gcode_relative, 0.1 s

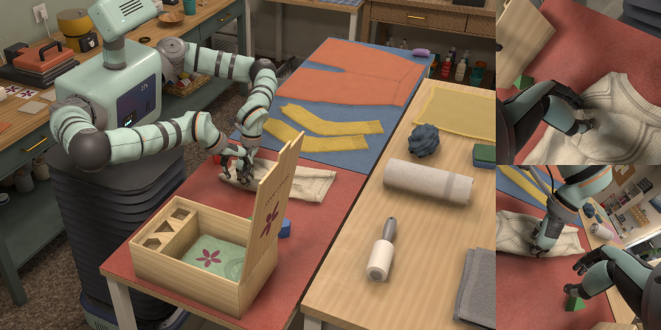R 480 -66 133, 0 0 -100, 71 70 0, 28, tips 13 19 104, 18 60 105, 3 60 106. L 446 63 33, -2 41 -91, -4 91 41, 32, tips 13 -17 104, 18 -62 105, 4 -61 105. Base. Camera 1076 -1083 1004, -39 71 -58, 89 46 -3

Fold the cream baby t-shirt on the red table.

T1 G91 G1 X0.0 Y0.0 Z0.0 A0.0 B0.0 C0.0 S28.0
T2 G91 G1 X0.0 Y0.0 Z0.0 A0.0 B0.0 C0.0 S30.7
T2 M100 (index) 0.6 1.1 0.5
